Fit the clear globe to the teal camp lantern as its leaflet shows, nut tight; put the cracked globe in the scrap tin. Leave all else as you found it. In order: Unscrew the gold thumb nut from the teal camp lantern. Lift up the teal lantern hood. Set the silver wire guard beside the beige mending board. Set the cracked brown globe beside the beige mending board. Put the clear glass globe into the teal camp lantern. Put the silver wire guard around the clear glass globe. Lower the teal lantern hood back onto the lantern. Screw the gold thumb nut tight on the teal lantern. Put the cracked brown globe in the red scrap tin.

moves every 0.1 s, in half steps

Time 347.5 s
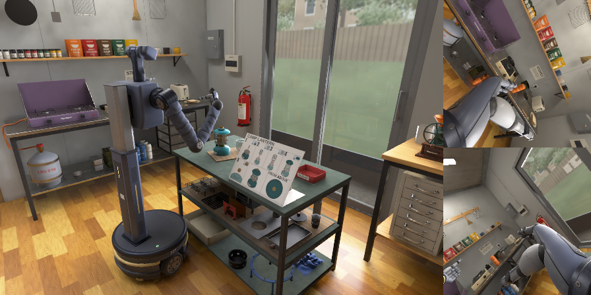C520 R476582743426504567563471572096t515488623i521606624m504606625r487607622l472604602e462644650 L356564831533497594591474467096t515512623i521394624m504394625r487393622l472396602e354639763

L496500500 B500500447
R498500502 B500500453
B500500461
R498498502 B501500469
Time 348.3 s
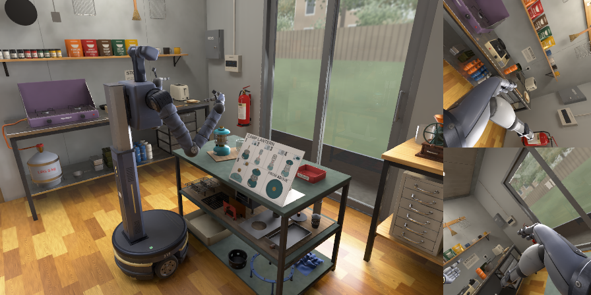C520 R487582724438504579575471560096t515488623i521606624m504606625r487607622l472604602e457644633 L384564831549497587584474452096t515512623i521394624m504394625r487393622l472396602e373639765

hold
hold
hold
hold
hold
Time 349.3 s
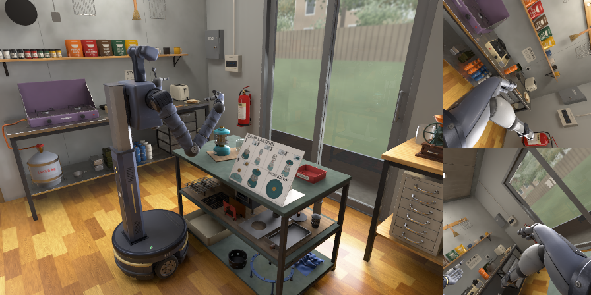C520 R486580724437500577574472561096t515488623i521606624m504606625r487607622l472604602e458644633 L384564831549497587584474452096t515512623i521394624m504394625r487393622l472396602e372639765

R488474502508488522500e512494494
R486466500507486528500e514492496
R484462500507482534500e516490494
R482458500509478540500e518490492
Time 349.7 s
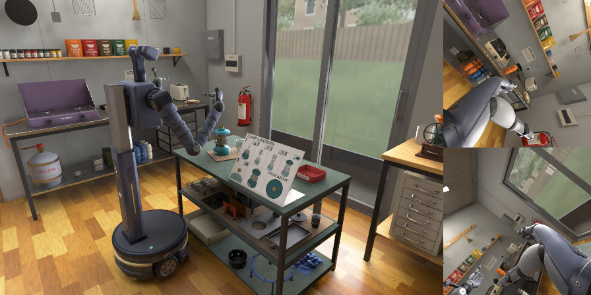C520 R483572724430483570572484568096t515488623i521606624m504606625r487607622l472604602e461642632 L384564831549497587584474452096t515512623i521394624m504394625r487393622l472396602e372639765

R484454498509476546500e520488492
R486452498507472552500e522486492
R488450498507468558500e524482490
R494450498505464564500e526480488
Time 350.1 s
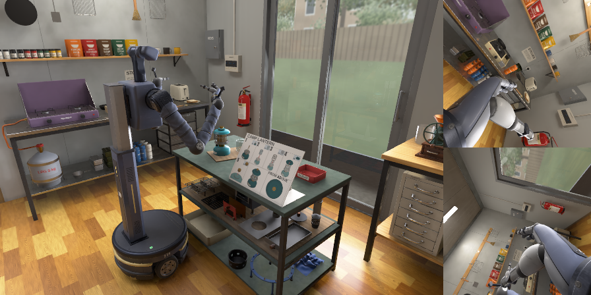C520 R480560723431451553558506582096t515488623i521606624m504606625r487607622l472604602e466639630 L384564831549497587584474452096t515512623i521394624m504394625r487393622l472396602e372639765

R498454498501462568500e526478486
R504458498499458574500e528478487
R510462502495456578500e528476487
R518470506492454582500e528474485
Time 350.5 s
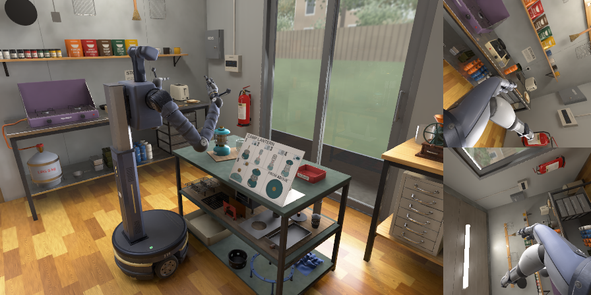C520 R482550723455418535519530594096t515488623i521606624m504606625r487607622l472604602e472634627 L384564831549497587584474452096t515512623i521394624m504394625r487393622l472396602e372639765

R524480510488452588500e528472483
R530490517486450592500e528470483
R534500523484450594500
R536512527480452598500
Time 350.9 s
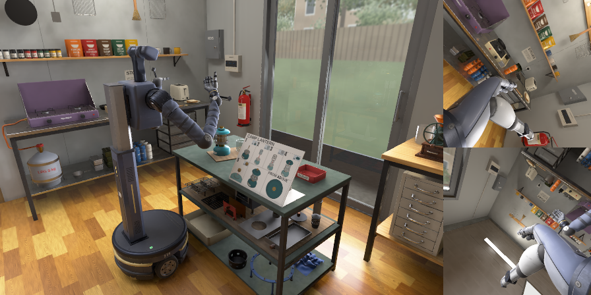C520 R490547726505407536461532586096t515488623i521606624m504606625r487607622l472604602e478628623 L384564831549497587584474452096t515512623i521394624m504394625r487393622l472396602e372639765

R537524529478454600500
R537536529478456602500
R535550529478460606500
R534560527478464608500
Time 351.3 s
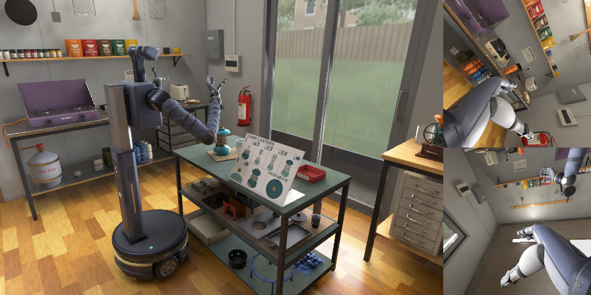C520 R500556734552439560423496563096t515488623i521606624m504606625r487607622l472604602e483620618 L384564831549497587584474452096t515512623i521394624m504394625r487393622l472396602e372639765

R530568525478468606500
R528574519478474606500
R524578512480480608500
R520580504482486606500e512466476
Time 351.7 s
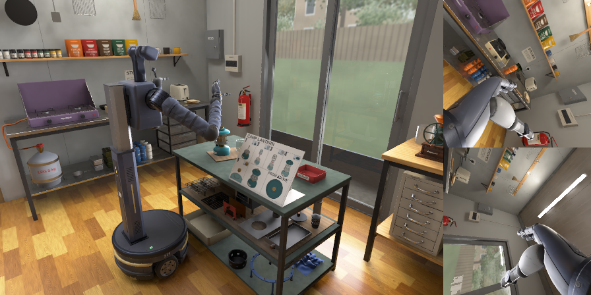C520 R507574739563501577437443553096t515488623i521606624m504606625r487607622l472604602e487613614 L384564831549497587584474452096t515512623i521394624m504394625r487393622l472396602e372639765

R516582498482492602500e514460474
R512580492484498598500e510466476
R508576486484502596500e508470478
R508572482484508590500e506472478
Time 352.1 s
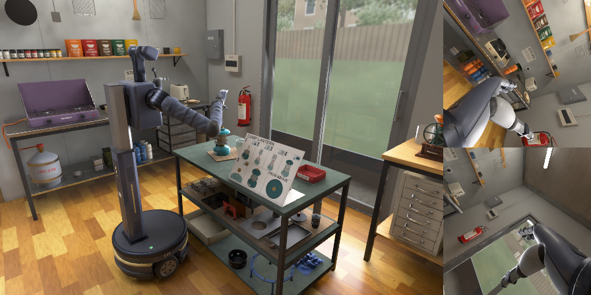C520 R509594737540552575489421560096t515488623i521606624m504606625r487607622l472604602e489606608 L384564831549497587584474452096t515512623i521394624m504394625r487393622l472396602e372639765

R506568478486512584500e504472480
R504562474489516578500e502476480
R502556474489518570500e504476482
R500550474489518564500e502478484
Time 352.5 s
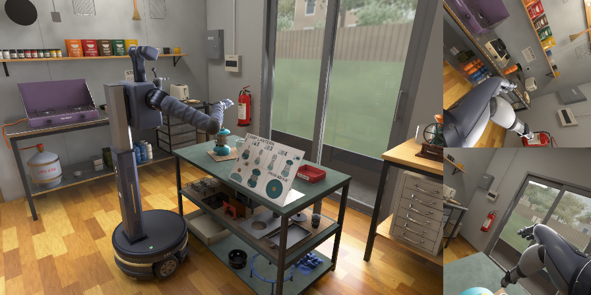C520 R509608732513573567536433565096t515488623i521606624m504606625r487607622l472604602e490600604 L384564831549497587584474452096t515512623i521394624m504394625r487393622l472396602e372639765

R502542474489518558500e502478486
R500538476491518550500e502480488
R500532478493518540500e500488488
R500526480493514534500e498492490
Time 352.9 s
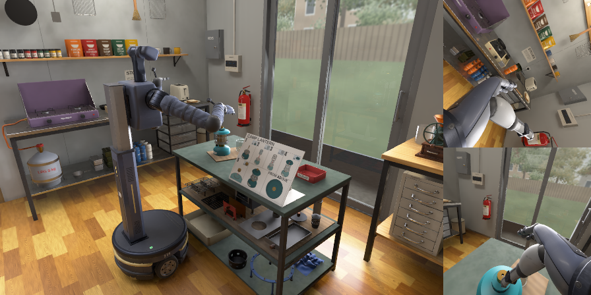C520 R508618726488578562570462561096t515488623i521606624m504606625r487607622l472604602e490597601 L384564831549497587584474452096t515512623i521394624m504394625r487393622l472396602e372639765

R500520484494512526500e500492494
R500516488496510518500e500492496
R500508494498506512500
R500504496
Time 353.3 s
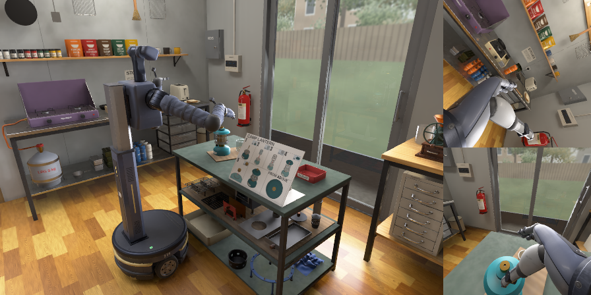C520 R508621723480577561579476556096t515488623i521606624m504606625r487607622l472604602e490595600 L384564831549497587584474452096t515512623i521394624m504394625r487393622l472396602e372639765

hold
hold
hold
Lt500501499i500498499
Lt500508497i500491496m500495498r500498499
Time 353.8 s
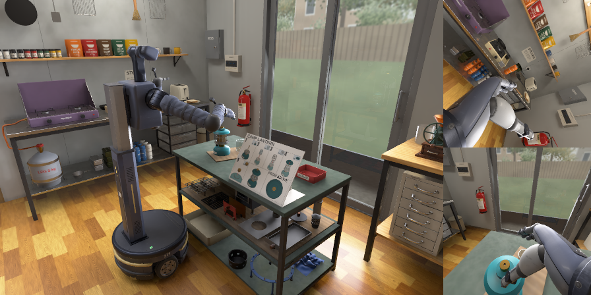C520 R508622723480577560579476556096t515488623i521606624m504606625r487607622l472604602e490595600 L384564831549497587584474452096t515512623i521394624m504394625r487393622l472396602e372639765

Lt499515492i500484491m500490494r500492495l499495497
Lt501520487i500478485m500481487r500485490l499489492
Lt502517486m500481486r500483488l498482484
Lt500510490i500490489l499486487
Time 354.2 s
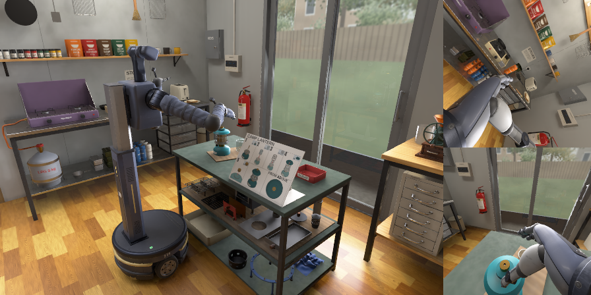C520 R508622723480577560579476556096t515488623i521606624m504606625r487607622l472604602e490595600 L384564831549497587584474452096t516533610i521374611m504374612r487377611l470382591e372639765

Li500495494m500493494r500492494
Lt499501498r500494495l499496495
Rt500501500i500499500m500499500r500499500 Ll499497496
R498500502498506502500t500509501i500491501m500491500r500491500l500493504 L506504498500502500500
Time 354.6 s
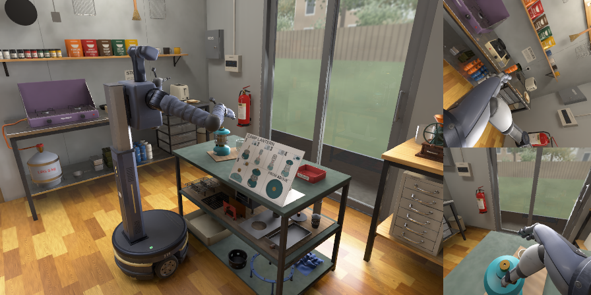C520 R508622723480577560580477556096t515489623i521604625m504606625r487606622l472604602e490595600 L384564831549497587584474452096t515536606i521370607m504369608r487370605l470377585e372639765

R496500502494514504500t500511501i500487501m500488500r500488500l500491505 L516512492500506502500
R492500504486528508500t500515501i500486501m500488500r500488500l501491504 L534526485500510506500e482518478
R492500508478546512500t500513500i500488500m500488500r500488500l501490504 L554538477500516510500e454524481
R490500512474558514500t500513500i500488500m500488500r500488500l500492503 L569548473502520510500e450526473
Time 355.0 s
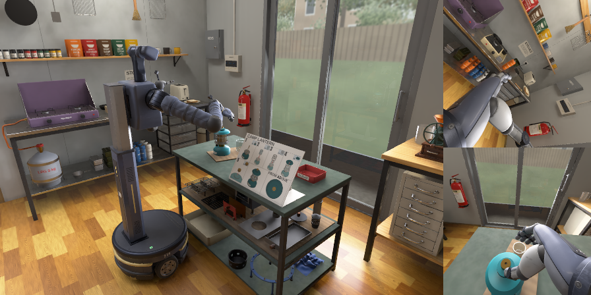C520 R507622724490583554593489535067t515506624i521587626m504590625r487590622l473592608e492599607 L393571827557499582580479444096t515536606i521370607m504369608r487369605l470376585e368642761

R488500512472564513500t500513500i500489500m500488500r500488500l500487502 L575554473500522512500e465528461
R488500512470566513500t500511500i500490500m500488500r500488500l500487500 L577556471500524512500e469524463
R492502512468566513500t500503500i500495500m500495500r500495500 L577554469500524512500e462518473
R492502510470562513500t500502500i500497500m500495500r500495500l500498499 L573552471500522512500e468514477
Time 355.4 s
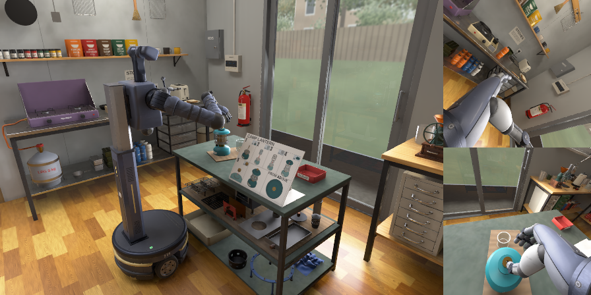C520 R506623725502592539600500494045t515517624i521577626m504578625r487578622l473578609e495602632 L409582821568504573572485433096t515536606i521370607m504369608r487369605l469376585e360647754

R490500510474556514500i500498500m500499500r500498500l500500501e502474606 L562546475500520510500e472508485
R490502512476550512500t500501500i500499500m500498500l500500501e514422586 L558542475500518508500e474506496
R492504510474554514500t500502500i500498500l500499500e516368582 L565544473502520510500e480504494
R496504508470560515500t500507499i500496499m500497499e502356588 L573552471500522512500e486506488
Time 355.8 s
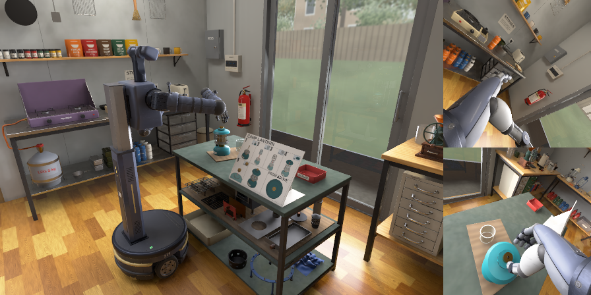C520 R503624727505599516585505448043t515517624i521575626m504576625r487576622l473577609e497586653 L426593814579510561562491422096t515536606i521370607m504369608r487369605l469376585e355649751

R498502506470562513500t500501500i500500499m500499500e482382590 L575554467500524512500e490504486
R498506508474558512500i500501500e470418583 L575556463500524512500e490504488
R496516506484536508500e475456556 L571556459500524512500
R494526504496512504500t500499500e488482526 L567556455500526512500
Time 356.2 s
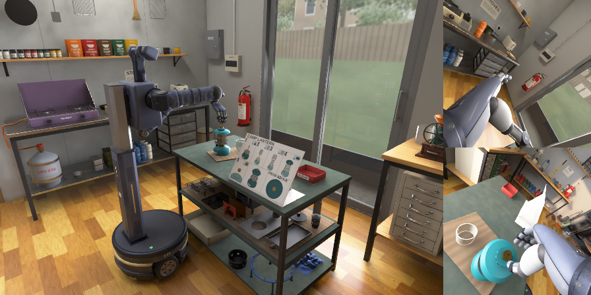C520 R503627728501600500562499422041t515518624i521575625m504575625r487576622l473577609e492567669 L442606805587518546547496412096t515536606i521370607m504369608r487369605l469376585e353650748

R496520500e496494510 L565558449500526514500
Re498494504 L561558447502524514500
L555558445502526512500
L551560441500526514500
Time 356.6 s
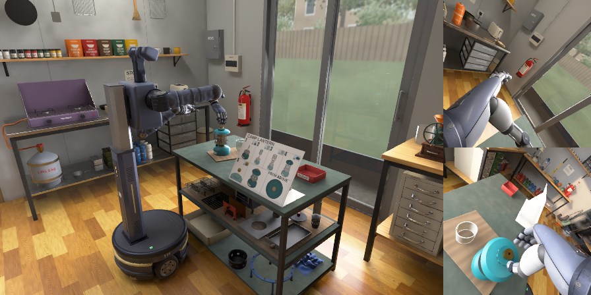C520 R502629728500600500563500422041t515518624i521575625m504575625r487576622l473577609e492565670 L456620793592527529529501404096t515536606i521370607m504369608r487369605l469376585e352651746

L545560437500526514500e488496494
L543558433500526514500e486496498
L537558431500526514500e490498496
L533560429500526514500e492502494
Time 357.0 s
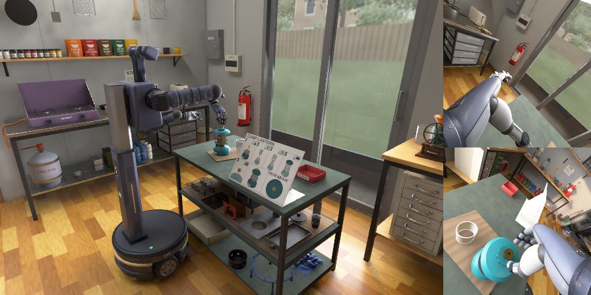C520 R502629728500600500563500422041t515518624i521575625m504575625r487576622l473577609e492565670 L465633777592537510510503401096t515536606i521370607m504369608r487369605l469376585e350651745

L531558429500526512500e494502496
R500500500 L529558427500526512500e498502496
L529558425500526514500e502502496
L529558425500526514500e508502496
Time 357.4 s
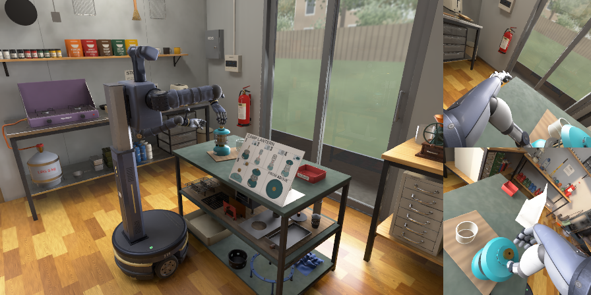C520 R502629728500600500563500422041t515518624i521575625m504575625r487576622l473577609e492565670 L472647760589546493491503400096t515536606i521370607m504369608r487369605l469376585e350651743

L529558425500524512500e512500496
L529558425500524512500
L531556427500526514500
L535558429502526514500
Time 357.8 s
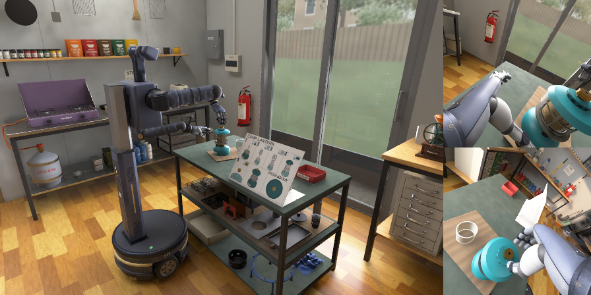C520 R502629728500600500563500422041t515518624i521575625m504575625r487576622l473577609e492565670 L478660743581554477472501404096t515536606i521370607m504369608r487369605l469376585e354652742

L547560437500518510500e540500489
L559560449500510504500e554500477
L567556461500504502500e561498469
L567550471t500497503i500503503m500504503r500503503l501503504
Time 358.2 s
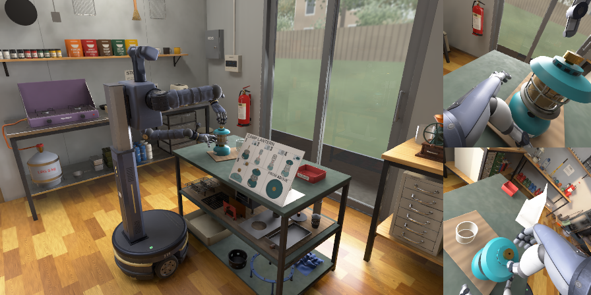C520 R502629728500600500563500422041t515518624i521575625m504575625r487576622l473577609e492565670 L492673732577557471465500406096t515536606i521370607m504369608r487369605l470376585e365651737

L552540479t500496505i500505505m500505505r500505504
L536528487m500505504r500505504e540490491
L526518492t500497503i500504503m500503503r500503503e532488507
L520514494t500499500m500501500r500506505l501504504e524490506
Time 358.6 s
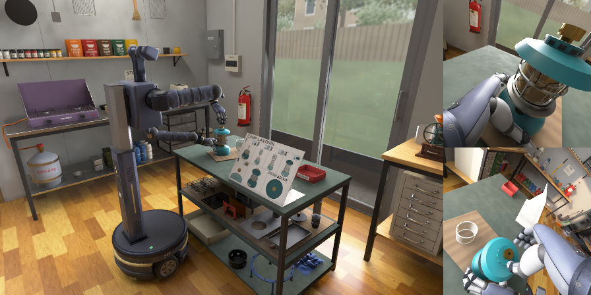C520 R502629728500600500563500422041t515518624i521575625m504575625r487576622l473577609e492565670 L499679729577557472465500406096t515531611i521376612m504375613r487375609l471379589e374649734

L512508496t500500499i500503503m500502502r500502502l501503503
Lt500497502i500505504m500505504r500506504l501505505
Li500505504r500505504l500505505
Li500507505m500505504r500505504l500505504
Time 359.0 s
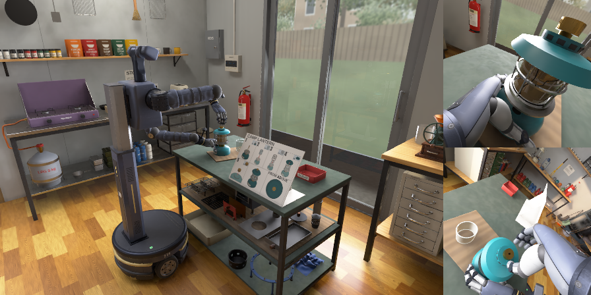C520 R502629728500600500563500422041t515518624i521575625m504575625r487576622l473577609e492565670 L501680729577557472465500406096t515529612i521380616m504379616r487380614l472385595e376649734

Lt500497502i500506504m500505504r500505503l500505504
Li500507504m500505504r500506504l500504503
Lt500498502i500507504m500506504r500506503l500505504
Lt500498501i500501500m500506503r500505503
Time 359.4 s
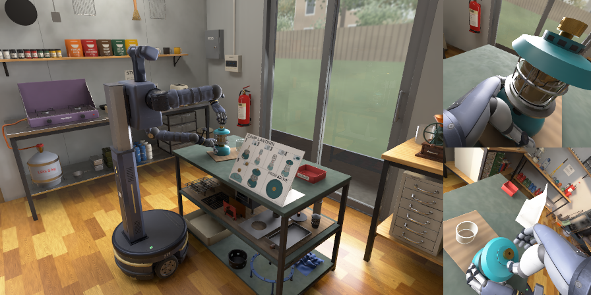C520 R502629728500600500563500422041t515518624i521575625m504575625r487576622l473577609e492565670 L500680729577557472466500406096t515526615i521387620m504385621r488387619l472392600e376649734

Lt500496502m500502500r500506503l500506504
Lt500495503r500501500l500505503
Lt500495503r500499499l500504503
Lt500496502i500499499
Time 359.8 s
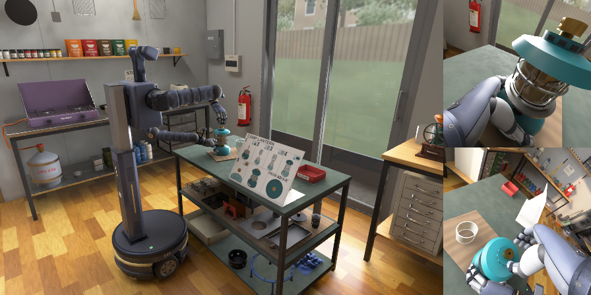C520 R502629728500600500563500422041t515518624i521575625m504575625r487576622l473577609e492565670 L500680729577557472465500406096t515521618i521386619m504385620r487387618l472398604e376649734

Lt500499500i500501500r500501500l500496497
Lt500497501i500503501m500504501r500502501
Lt499493503i500505503m500506502r500503501
hold
Lt499492503i500505502m500506502r500503501l499497498
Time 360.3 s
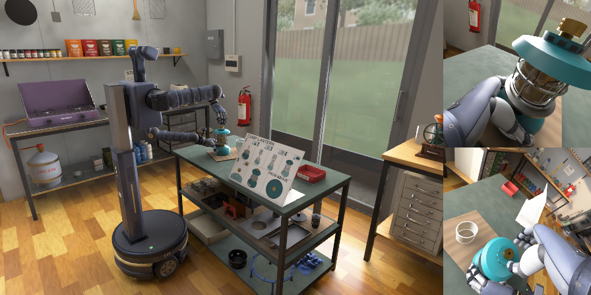C520 R502629728500600500563500422041t515518624i521575625m504575625r487576622l473577609e492565670 L500680729577557471465500406096t515520619i521387620m504385621r487388618l472397603e376649734

R500500500 Lt500491503i500506503m500508503l499499499
Lr501503501
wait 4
R502508500
R502516500e498502506 Lt498492502i499505502m501508502r500504501
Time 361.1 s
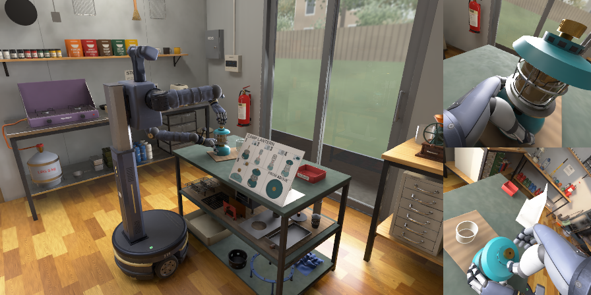C520 R502630728500600500563500422041t515518624i521575625m504575625r487576622l473577609e492566670 L500679729577557471465500406096t516519620i521387621m504385622r487388619l472399604e376649735

R502526498e496494510
R502530498t500504500i500496500m500496500r500496500l500495500e496492508
R502526498t500505500i500495500m500495500r500495500e498500504
R502520500i500495500m500495500r500495500l500495500
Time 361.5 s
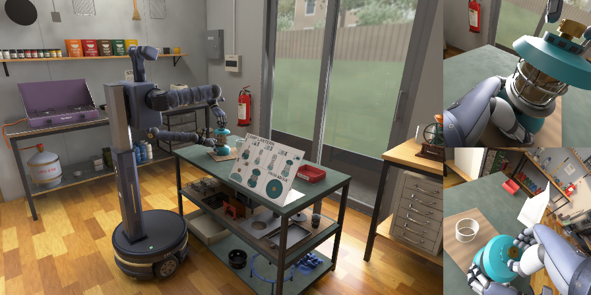C520 R502635728500600500563500422034t515522624i521571625m504571625r488572622l472573609e491565672 L500679729577557471465500406096t516518620i521387621m504385622r487388618l472399604e376649735

Rt500504500i500495500m500495500r500495500l500495500 Lt497493502r501504502
Rt500504500i500495500m500495500r500495500l500495500
Rt500504500i500495500m500495500r500495500l500495500
Rt500504500i500497500m500495500r500495500l500495500 Lt498493501i499505501r501506502
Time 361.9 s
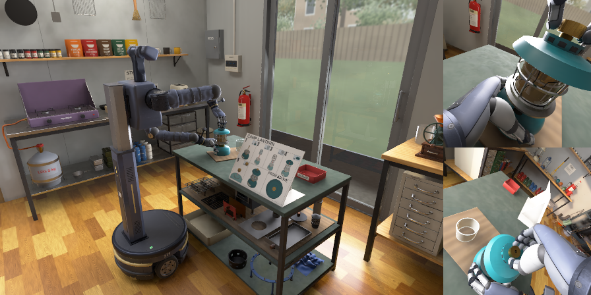C520 R502636728500600500563500422025t515526624i521567626m504565625r488566622l472567609e491566672 L500679729577557472465500406096t516519620i521387621m504385622r487388619l472399604e376649735

Rt500504500i500500499m500495500r500495500l500495500
Rt500504500m500495500r500495500l500495500
Rt500499500m500497500r500495500l500495500
Rt500506499i500495500m500499499l500497500
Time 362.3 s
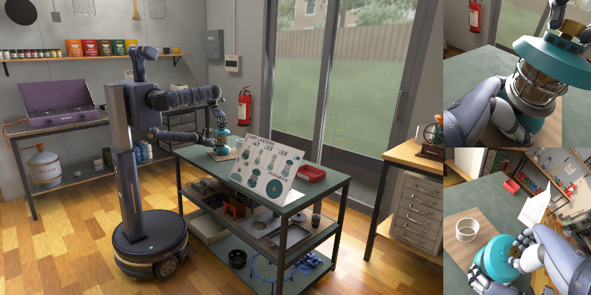C520 R502636728500600500563500422023t515527625i521567625m504563626r488560622l472561609e491566672 L500679729577557472465500406096t516519619i521388620m504385622r487389619l472399604e376649734

R500502500500494500500t501512497i500492499m500497498
R500502500500456500500t500508498i500495500m500498499
R502502500500416500500t500509498i500494499m500497499e519472454
R502500498500400500500t500509497i499493498
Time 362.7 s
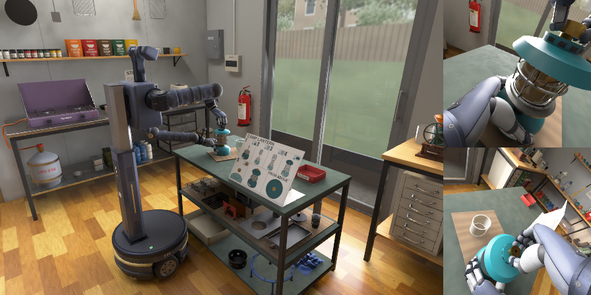C520 R502636728500600500589500455020t516529624i522566626m504563625r488559622l472560609e493563667 L500679729577557472465500406096t516519619i521388620m504385622r487389619l472399604e376649734

R502500498500396502500t500511497i499492498m501496498
R502502500500396502500t500513496e522476420
R500500500500396500500t500515495i500491497m501495498
R500500500500396500500t500516495e516490412
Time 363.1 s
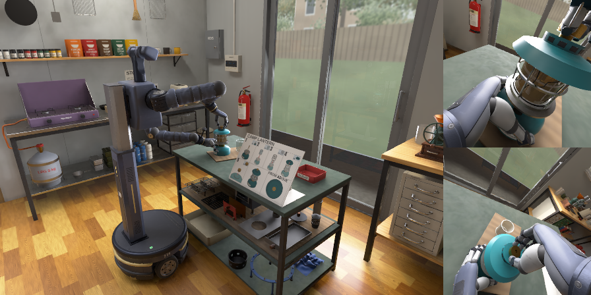C520 R502636728500600499595500532019t516530624i521566625m504563625r488559622l472560609e498558650 L500679729577557472465500406096t516519619i521388620m504385622r487389619l472398604e376649735

R500500500500398500500i499490497
R500500500502398502500t500515496e505496422
R500502500502402502500e499482444
R500502500502418502500
